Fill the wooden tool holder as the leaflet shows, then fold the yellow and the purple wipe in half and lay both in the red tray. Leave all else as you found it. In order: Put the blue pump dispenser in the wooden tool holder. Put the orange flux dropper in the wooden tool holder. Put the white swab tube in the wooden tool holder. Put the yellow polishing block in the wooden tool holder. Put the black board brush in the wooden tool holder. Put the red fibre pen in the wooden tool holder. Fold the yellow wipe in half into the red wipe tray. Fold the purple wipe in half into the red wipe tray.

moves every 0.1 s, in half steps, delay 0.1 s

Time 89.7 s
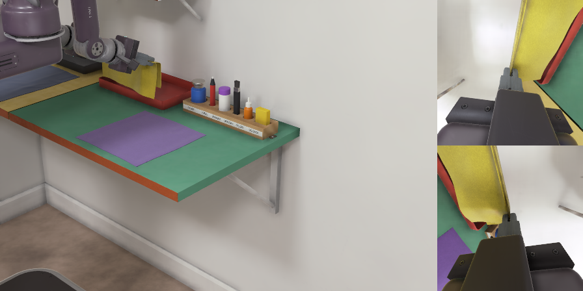C526 R454659707560541568528409531003e415568654 L418659739561541568472591469003e385567701

hold
hold
hold
hold
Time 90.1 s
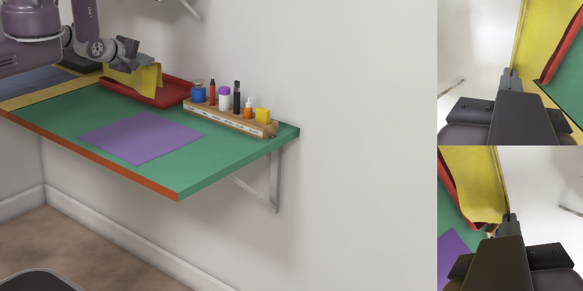C526 R454659707560541568528409531003e415568654 L418659739561541568472591469003e385567701

hold
hold
hold
hold
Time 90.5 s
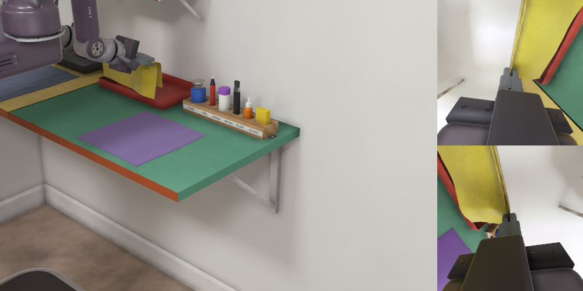C526 R454659707560541568528409531003e415568654 L418659739561541568472591469003e385567701

hold
hold
hold
hold
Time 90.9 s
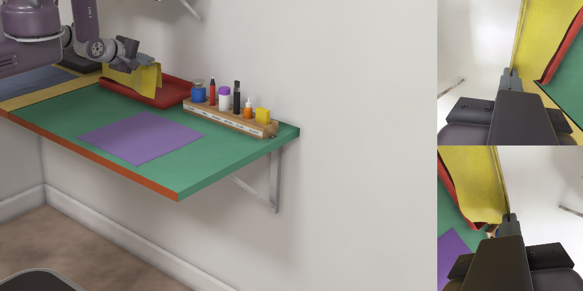C526 R454659707560541568528409531003e415568654 L418659739561541568472591469003e385567701

hold
hold
hold
hold
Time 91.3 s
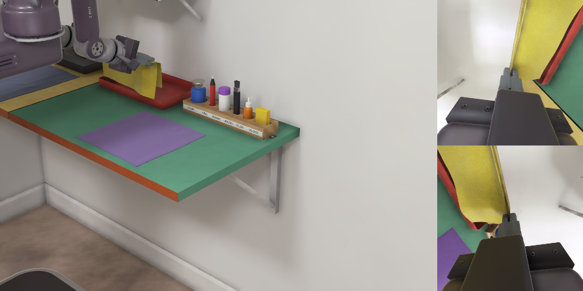C526 R454659707560541568528409531003e415568654 L418659739561541568472591469003e385567701

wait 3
R502498501 L502498501
R515500516 L515500516501498498500
R533502534 L531502534
R548504550 L545504551
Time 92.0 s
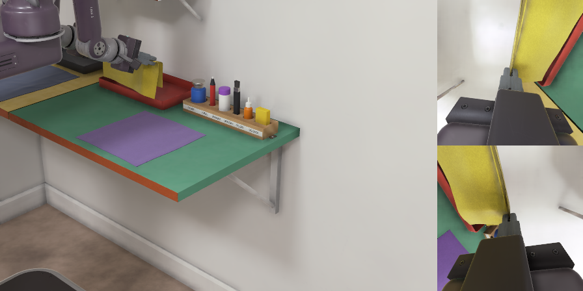C526 R456659710560541568527409530003e416568654 L420659741561541568473591469003e385567701

R555504558 L554504560
R557504559 L555504562
R555504558 L554506560
R546512549 L545512551
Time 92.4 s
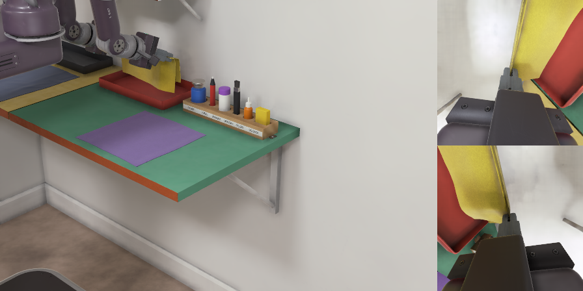C526 R468661723561541568527409530003e422573658 L432661755561541568473591469003e386569706

R537522539 L537520541
R524536524497500501500 L522534525498500504500
R511544509496500505500 L508544510496500505500
R493546490492500507500 L491548491492500507500
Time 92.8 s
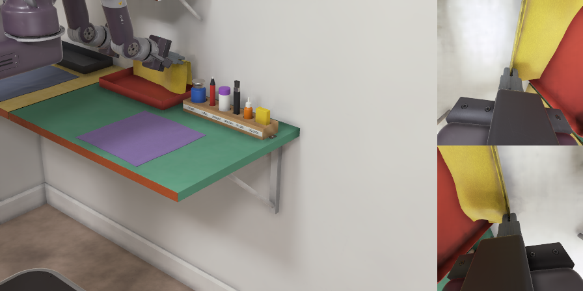C526 R474666731561542568528409531003e427581661 L439666762560542568472591469003e387576710

R478544475489500510500 L478546475489500510500
R471542467489500510500 L471542467489500510500
R471538467489500510500 L471536467489500510500
R473536468490500508500 L472534470490500508500
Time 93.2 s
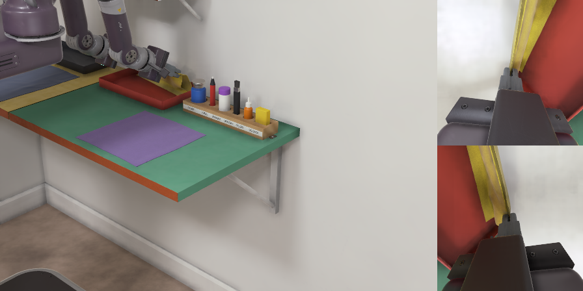C526 R470677726557551564534414538003e426584662 L435677758557551564466586462003e388580710

R474530471492500507500 L472530470490500507500
R472530470492500507500 L470530469492500507500
R471528467492500507500 L472528470492500507500
R474526471493500506500 L474526471492500507500
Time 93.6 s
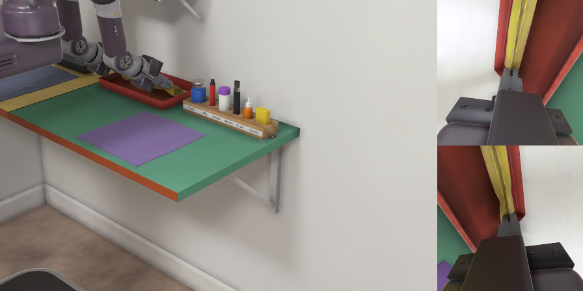C526 R465684720554558561539419543003e425585662 L429684752554558561461581456003e387582709

R478522475493500506500 L477522474495500506500
R486514483 L485514484497500503500
hold
hold
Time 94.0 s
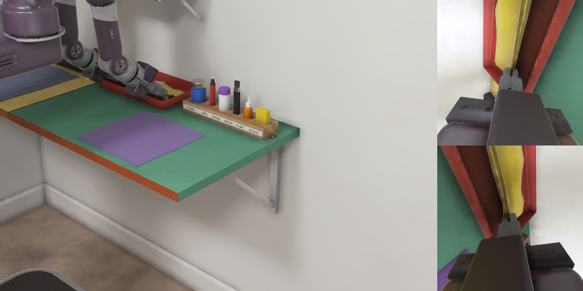C526 R461688716552562559541422546003e424586661 L426688748552562558459578453003e388584708

hold
hold
R499498497500500500515 L498498499500500500515
hold
hold
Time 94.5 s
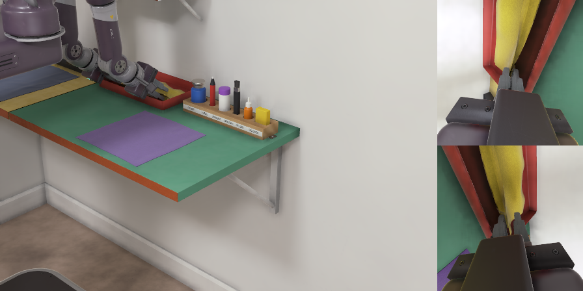C526 R461688716552562559541422547018e424586661 L426688748552562558459578453018e387584708

R500498500
R493490492 L493490490
R479476478 L482474477
R469464462497500501500 L469464462499500502500
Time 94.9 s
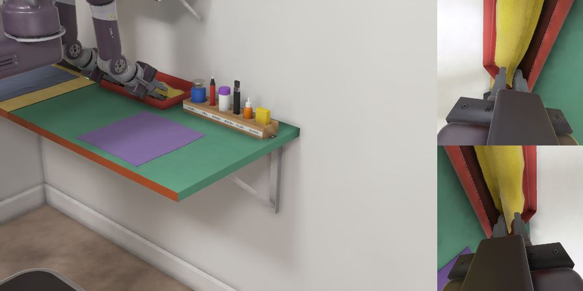C526 R460687714552562558541422547018e423585661 L425687746552562558459578453018e387583708

R466464449492498503500 L460462451496500505500
R476474441483496508540 L461468441488502508500
R490488430473494512540 L465476427475502513500
R502498418467496516534 L472480417468502516540
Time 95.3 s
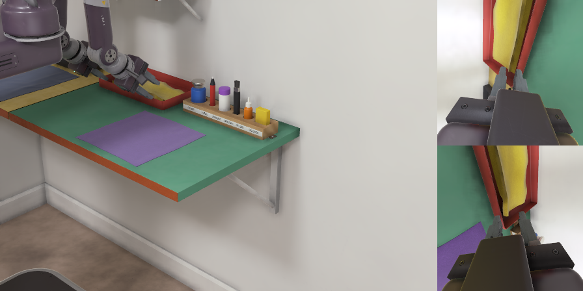C526 R455681705549567555543426552036e421575658 L418680737551566555456575450018e387573704

R510500410465498519500 L482482413467504516540
R515500404466500522500 L496482412465504515531
R521500395468502523500 L507480407463504514500
R523500390470504524500e546468453 L516480402464506517500e502468477
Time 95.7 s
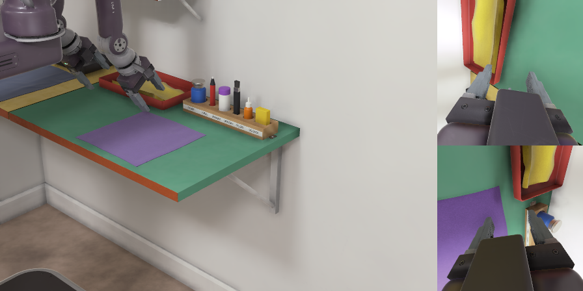C526 R457681684537586535551450570070e428564653 L414676717543584533447553434071e388560697

R525502386469508525500 L524482397467508520500
R527504387472510527500 L534484395470508522500
R528506385476510529500 L541490395473508525500
R529508388479510528500 L545500400479508528500
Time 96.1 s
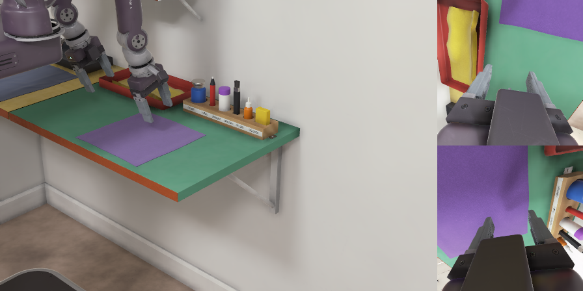C526 R463682661521597515561475575070e439558643 L420673696531594512438529427071e391551687

R527514391481508527500 L548510403484506530500
R522520407485506524500 L546528413489502530500
R513526431489504519500 L538550425493500530500
R505522459492502512500 L527560444496500524500
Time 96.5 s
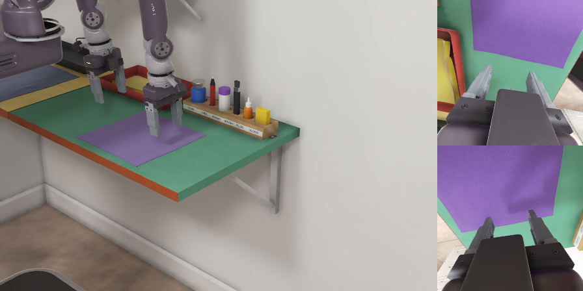C526 R470685641503600503568496574070e453559632 L430677677510599502432508427071e398553675

R500510480 L514554469498500514500
Re539496515 L506536487498500505500
Re533496515 L500516496
Re533496515 L498502499
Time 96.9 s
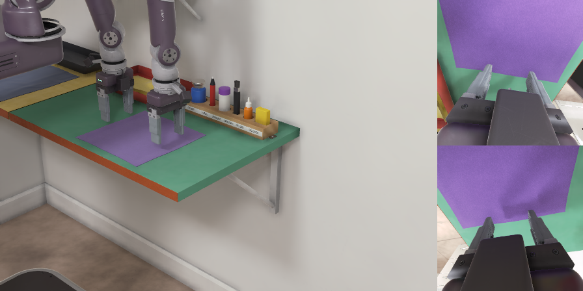C526 R470687637500600500568500573070e459561631 L434687671499600500432500427071e404566670

Re533496515
Re533496515
hold
hold
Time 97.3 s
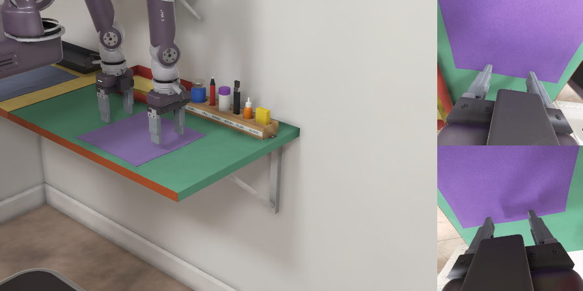C526 R471687637500600500568500573070e459561631 L434687671500600500432500427071e404567670

R495506502 L499506497
R492520503 L502520496
R492530503 L504530495
R495530502 L502530496
R496524500 L498524499
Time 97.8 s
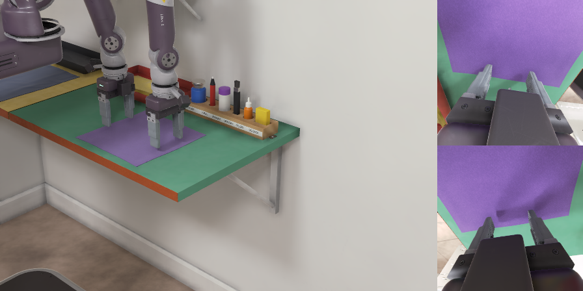C526 R470690637500600500568500573070e459565632 L434690671500600500432500427071e405571670

R496516500 L496516500
R496510500 L496512500
L496510500
R497506501 L496508500
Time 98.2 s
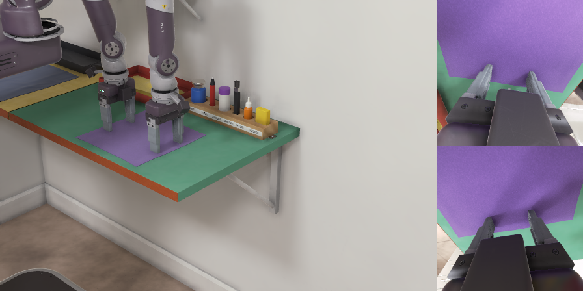C526 R470694638500600500568500573070e460568632 L435694670500600500432500427070e406574670

R497504501 L496506500
L496504500
hold
hold
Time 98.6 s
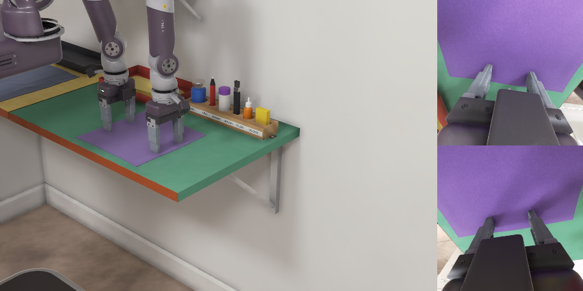C526 R470694638500600500568500573070e460568632 L435694670500600500432500427070e406573669

R496502500500500500490 L496504500500500500490
R495502502500500500490e492502499 L495504502500500500490
R497502503500500500490e486506498 L493504501500500500490e501504503
R496502505500500500490 L492504503500500500490
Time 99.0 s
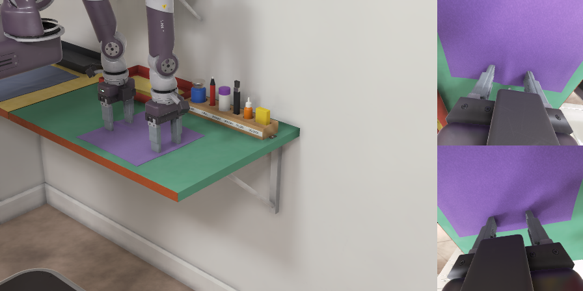C526 R469694638500600500568500573060e459568632 L435694670500600500432500427061e406573669

R496502505500500500490 L494504504500500500490
R496502505500500500490 L494504504500500500490
R494502504500500500490 L494504504500498500490
R494502504500500500490 L492504503500498500490
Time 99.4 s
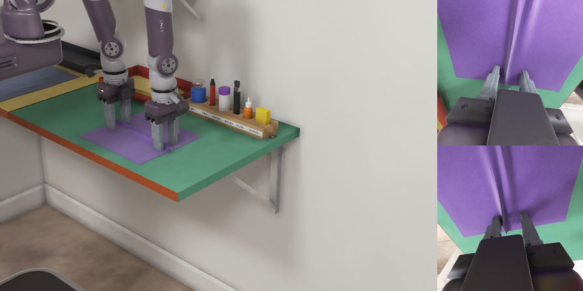C526 R469694638500600500568500573041e458568632 L434694671500600500432500427042e406573670

R495502502500500500490 L492504503500500500490
R494502504500500500490 L491504505500500500490
R494502504500500500490 L491504505500500500490
R494502504500500500490 L491504505500500500490
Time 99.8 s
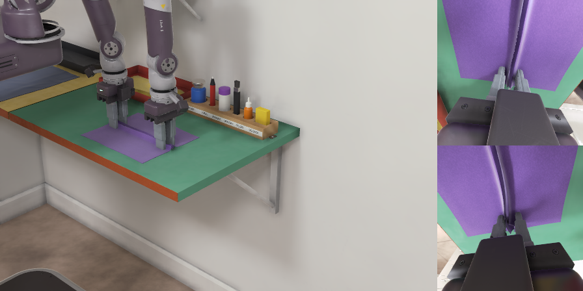C526 R469694638500600500568500573021e458568632 L434694671501600500432500427023e405573670

R495502502500500500494 L494504504499500502493
R496502500500500500494 L495504502499500502494
R497502501 L495504502
hold
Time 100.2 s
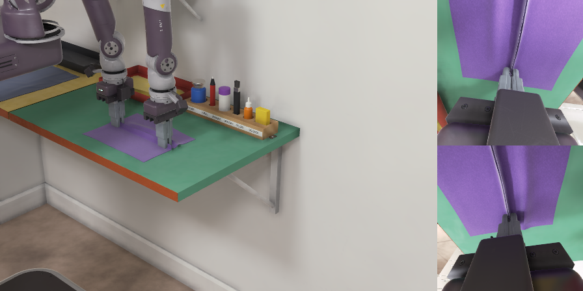C526 R468694639500600500568500573004e457568633 L434694671500600499432500427006e405573670

R497498501 L495502502
R497482503 L494486504
R498464505501498498500 L495466506501500498500
R497452507502496496500 L494452508501498498495
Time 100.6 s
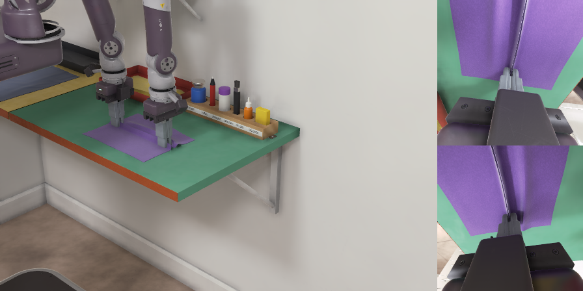C526 R468693639500600500568500573004e457567633 L433693672500600499432499427004e405572670

R493448510502498495500 L491448511502498496500
R492446518507502490500e466452498 L492448518502500490500
R492448527511506485500e445458491 L491448525501500483500
R491450535513506482500e421470480 L490450531504500477500e488468512
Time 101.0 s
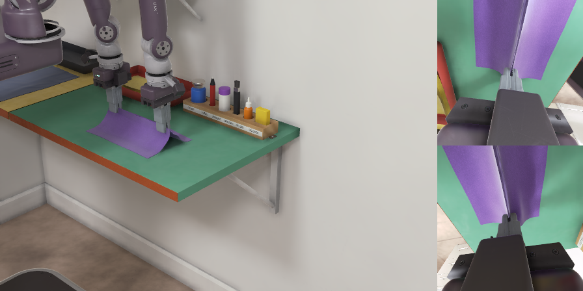C526 R467682642505600503567495574004e452557632 L432683674504600500433503426003e402561672

R487452543515504481500 L487454538504498476500e470452522
R483454552517502481500 L486454546505496474500e472454529
R480458559517500481500e420490482 L482458555507494475500e486476520
R480464568520498480500e432492491 L481464566510494474500e473468536
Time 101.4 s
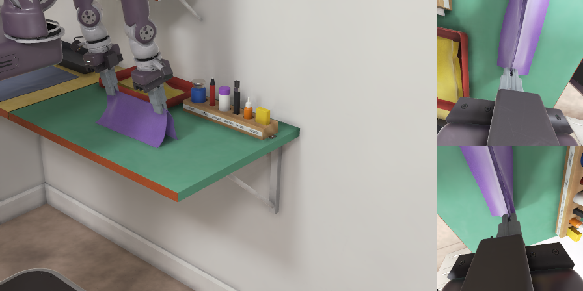C526 R466674648517598512568480571004e438550630 L431674680519598503435515426003e397550677

R476468573520496480500e458488516 L478468569511492474500e464482536
R474468578520492480500 L476470573516490474500e468486536
R475474581520492480500 L476476577520490476500
R476478582522492479500 L475480579522490479500
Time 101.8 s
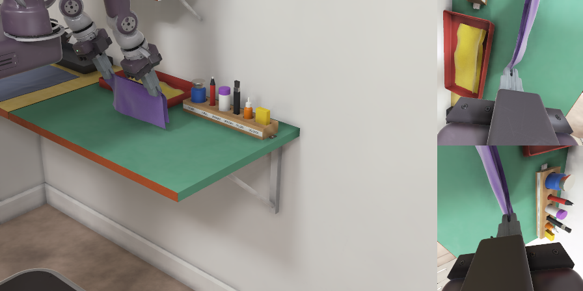C526 R461666664531591527561459568004e427548632 L426666696539591512444534424003e390545685

R476482582524492480500 L475484579526488481500
R477484580524492480500 L478486578529490480500
R479488576524492480500 L477488575530490483500
R482490573524494480500 L479492572531492485500
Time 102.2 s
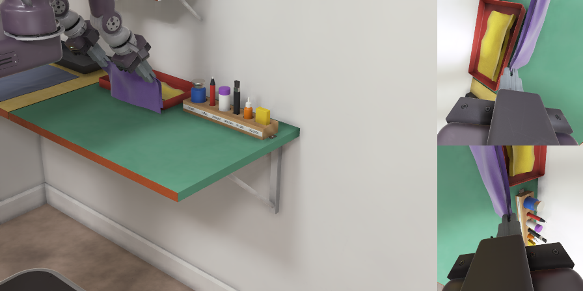C526 R456662679540582541552443563004e421550637 L422662710549583527454551427003e386547692

R484490570526496481500 L483494567534494487500
R487492562526498481500 L489494563536494488500
R491492553526498481500 L491494555535496490500
R495494546523500482500 L494494548535498490500
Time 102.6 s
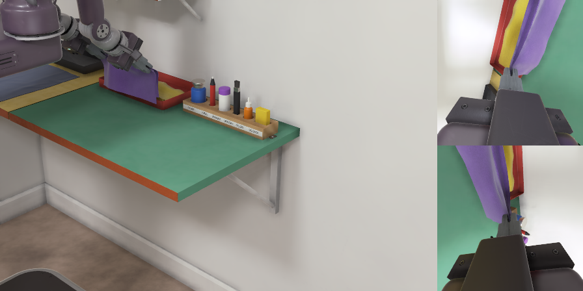C526 R453660696550565557540424552004e416557643 L418661727556567549465573441003e385553698

R497494540523502484500 L497494540535500491500
R500494533523502484500 L500496533532500492500
R504494526520502485500 L501496527529500493500
R505496518516502490500 L503496519520500494500
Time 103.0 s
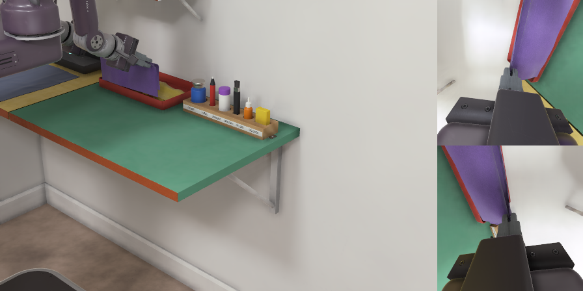C526 R452659704557551565532414540004e413565647 L417660735559552562469585458003e385562700

R506498511509502495500 L505496513511498494500
L504498506
R502498501 L502498501503500499500
L499498497
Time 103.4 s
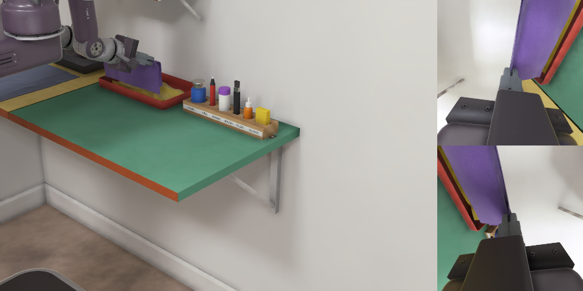C526 R453659708561541568527409531004e413569649 L418659740561541568473591469003e385567701

hold
hold
hold
hold
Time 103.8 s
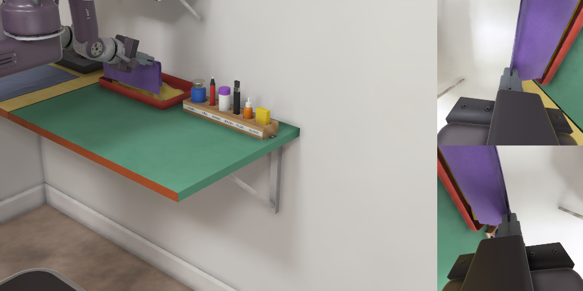C526 R453659708561541568527409531004e413569649 L418659739561541568473591469003e385567701

hold
hold
hold
R517500516e511504514 L516500518
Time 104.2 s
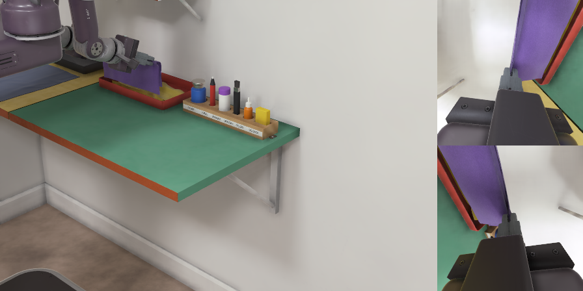C526 R453659708561541568527409531004e413569649 L418659739561541568473591469003e385567701

R534502537e525508531 L534502537
R549504553 L548504554
R558502561502500501500 L555502562
R559500564 L559504564
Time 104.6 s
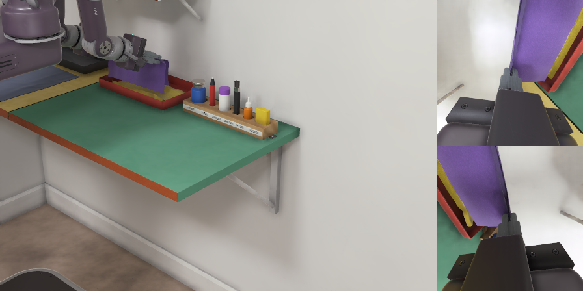C526 R460660715561541568527409531004e418571653 L425660747561540568473591470003e385568704

R558502561 L555504562
R553506557 L551506556
R548512550 L547512552
R534526537 L533526539499500502500
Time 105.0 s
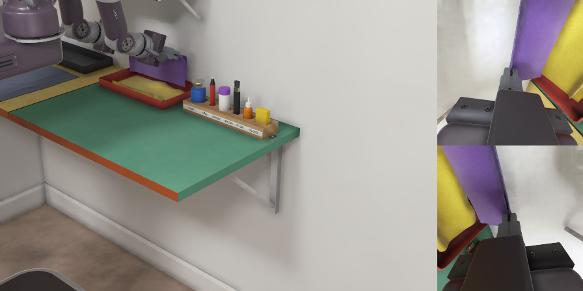C526 R472661729561541568527409530004e424577658 L437662760561540568473591470003e387572709

R521538522497500503500 L521538522497500503500
R501544498492500507500 L499544497492500507500
R481544478489500510500 L481546478489500510500
R470542469489500510500 L470544469489500510500
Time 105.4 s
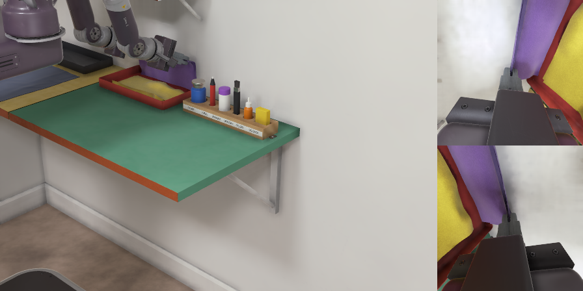C526 R477669735560544567530410533004e427585661 L442669766560544567471590467003e388579711

R469540466489500510500 L469540466489500510500
R473536468490500508500 L471536467490500508500
R473532468490500508500 L473534468491500509500
R471532467492500507500 L470532469492500507500
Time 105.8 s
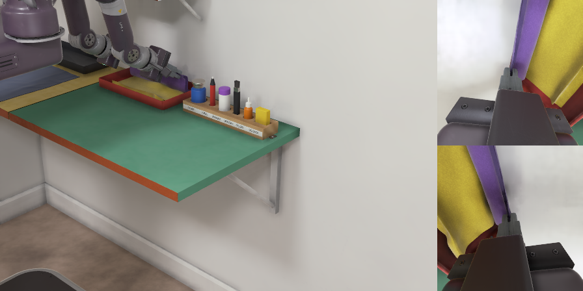C526 R472677729557553563535415539004e426586661 L437677760557553563465585461003e388581710

R472528470492500507500 L470528469492500507500
R472528470492500507500 L472526470492500507500
R477522474493500506500 L477522474495500506500
R486514483 L483514484
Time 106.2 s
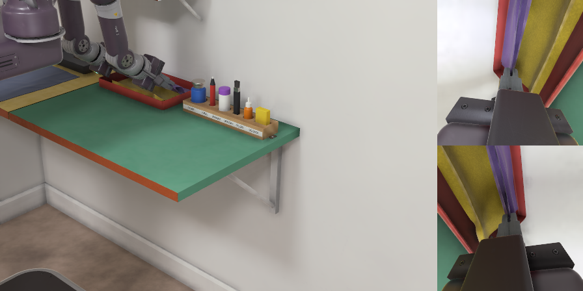C526 R466684722553560560540420545004e424586660 L431685753553560559460580455003e388583709

L494504493499500502500
hold
hold
R499498497500500500514 L498498499500500500515
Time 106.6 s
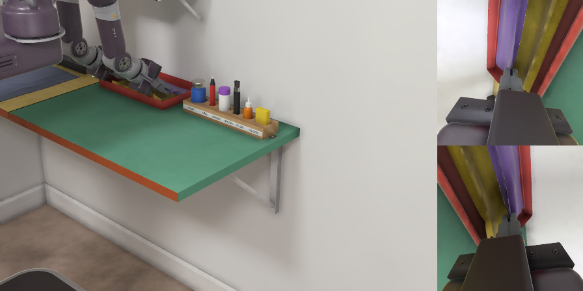C526 R464686720552562559541421547004e424587660 L429687751552562559459579454003e388583709

hold
hold
R500498500
R497496497 L497494497
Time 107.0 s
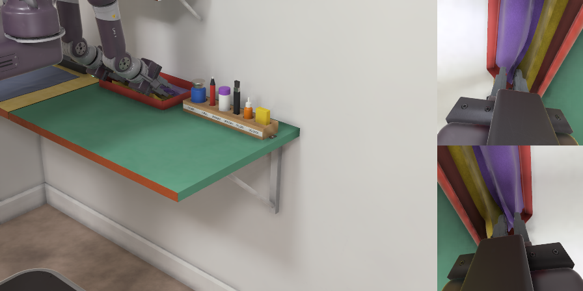C526 R464686720552562559541422547018e424587660 L429687751552562559459579454018e388583709

R485482484 L487482485
R474466471 L474468471
R464454462 L463454459
R460448453500500500540 L457448454500500500540
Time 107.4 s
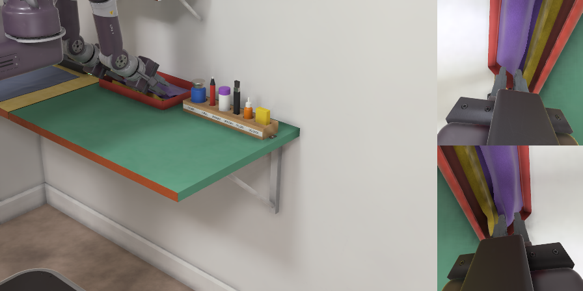C526 R461683717552562559541422547018e422582659 L426684748552562558459578454018e387579708

R461440441500500500540 L445440456500500500540
R466434430500500500540 L433432459500500500540
R474432422500500500536 L424432468500498500536
R481436421 L424438474
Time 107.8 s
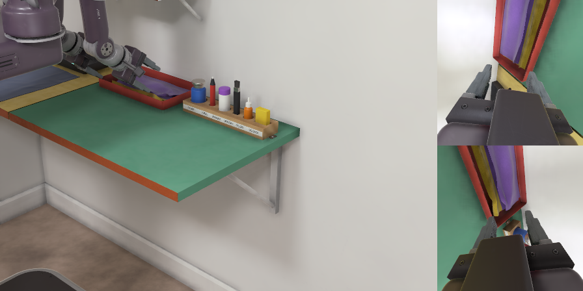C526 R453671704552562559541422547073e418568653 L415671739552562558458578454073e384566705

R488450435 L436450482
R492464455 L455464488
R498482475 L476482494
L492494499
